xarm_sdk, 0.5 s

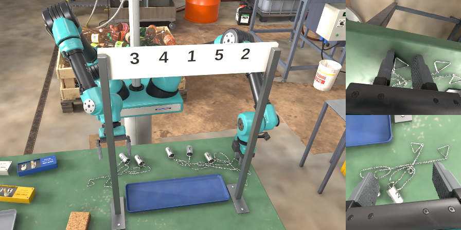R 660 -170 89, 57 2 -82, 3 -100 0, 94. L 701 338 12, -1 1 -100, 100 -3 -1, 33. Camera 1525 -183 910, -78 21 -60, 22 97 4
right.set_servo_cartesian([660.2, -170.4, 89.3, -179.9, -34.8, 1.4])
right.set_gripper_position(850)
left.set_servo_cartesian([700.9, 338.0, 12.2, -179.7, -0.3, 88.1])
left.set_gripper_position(299)

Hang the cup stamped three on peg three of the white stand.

right.set_servo_cartesian([660.3, -170.2, 89.3, -179.9, -34.8, 1.4])
left.set_servo_cartesian([699.1, 339.1, 7.1, -179.5, -0.5, 88.2])
left.set_gripper_position(197)
